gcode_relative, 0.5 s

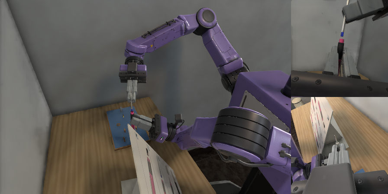R 533 -104 259, 13 86 -50, 99 -16 0, 4. L 527 -95 172, 90 -14 42, -15 -99 0, 12. Base. Camera 536 384 585, -9 -83 -55, -99 11 -1

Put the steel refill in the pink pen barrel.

T1 G91 G1 X-0.2 Y-1.1 Z-23.8 A-0.4 B0.1 C0.0 S0.5
T2 G91 G1 X0.0 Y0.0 Z0.0 A0.0 B0.0 C0.0 S0.5
